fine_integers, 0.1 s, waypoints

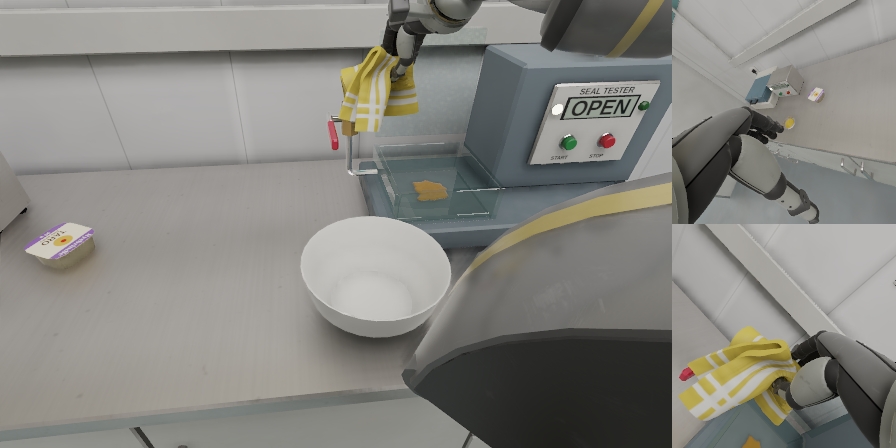R 513 -563 288, 21 -14 -97, 78 -57 26, 10, tips 15 40 101, 18 69 108, 2 55 108, -11 60 102, -23 62 92. L 428 -57 451, 0 0 -100, -100 0 0, 81, tips 13 10 103, 18 -89 104, 3 -90 105, -11 -90 102, -24 -88 86. Camera 256 -70 441, 47 -64 -61, -81 -59 0
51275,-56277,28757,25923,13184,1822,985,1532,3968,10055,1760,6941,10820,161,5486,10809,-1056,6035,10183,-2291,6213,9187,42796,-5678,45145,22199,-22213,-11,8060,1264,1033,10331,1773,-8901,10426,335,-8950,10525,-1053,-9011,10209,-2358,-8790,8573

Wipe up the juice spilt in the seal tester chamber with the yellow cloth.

49608,-58650,28254,26367,12473,1625,0,1640,5775,8935,1737,6482,10828,423,3721,10069,-1049,6013,10183,-2296,6196,9187,42787,-5682,45160,22207,-22216,-5,8060,1264,1033,10331,1773,-8901,10426,335,-8950,10525,-1053,-9011,10210,-2358,-8789,8573
